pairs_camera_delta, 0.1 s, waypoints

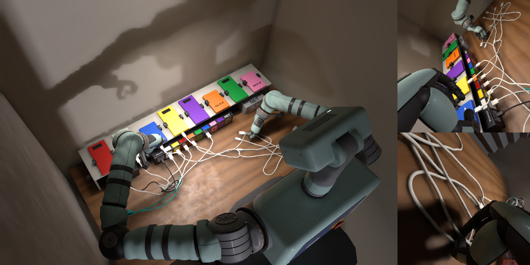R 237 9 1515, -30 39 87, -43 75 -49, 0, tips 15 33 91, 16 45 92, 5 38 53. L -159 65 1180, -9 49 87, -66 63 -42, 9, tips 15 -24 90, 14 -55 92, 5 -36 62. Base. Camera 2074, 2 -54 -84

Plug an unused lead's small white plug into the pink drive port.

R: position x=+0 y=+0 z=+1 rotation rx=-0.2 ry=-0.2 rz=-0.5 thumb thumb_x=+0 thumb_y=-3 thumb_z=-1 index index_x=+0 index_y=+3 index_z=-1 middle middle_x=+0 middle_y=+0 middle_z=+5 | L: position x=+0 y=+0 z=+0 rotation rx=-0.2 ry=+0.0 rz=+0.2 grip=+1 thumb thumb_x=+0 thumb_y=+0 thumb_z=+0 index index_x=+0 index_y=+0 index_z=+0 middle middle_x=+0 middle_y=+0 middle_z=+0 | base forward=+0 left=+0 turn_left=+0.0
